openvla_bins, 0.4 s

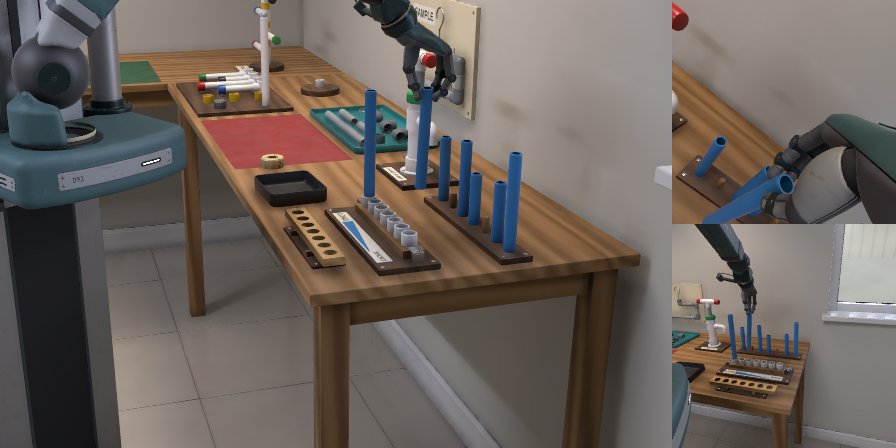R 163 -237 1699, -1 91 41, 97 -10 24, 13, tips 16 33 124, 24 60 125, 6 62 125. Base. Camera 1408, 0 -94 -34

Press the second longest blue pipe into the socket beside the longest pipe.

74 142 98 154 163 143 0 128 128 128 128 128 128 128 128 128 128 128 128
